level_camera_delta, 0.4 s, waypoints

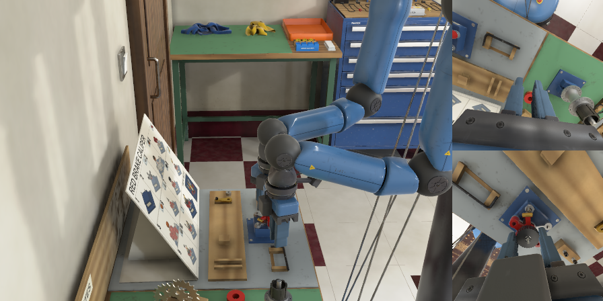R 111 802 1182, 0 100 -1, -81 0 59, 39. L 115 740 967, 0 100 0, 27 0 -96, 19. Base. Camera 881, 0 47 88, 100 1 0

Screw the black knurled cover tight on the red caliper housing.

R500501500500600499496 L500500501500500501500 B500500500
